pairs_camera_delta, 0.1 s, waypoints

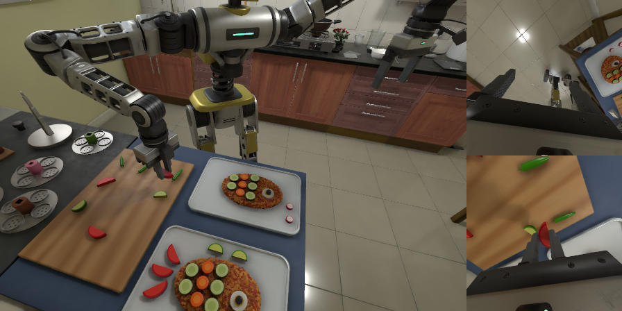R -207 50 624, -5 73 68, 56 -55 63, 20. L 459 -218 607, -4 73 68, -90 26 -34, 110. Base. Camera 1357, 5 -73 -68

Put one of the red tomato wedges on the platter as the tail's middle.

R: position x=+50 y=-5 z=+9 rotation rx=+0.5 ry=-3.9 rz=-3.9 grip=-1 | L: position x=+0 y=+0 z=+0 | base forward=+0 left=+0 turn_left=+0.0
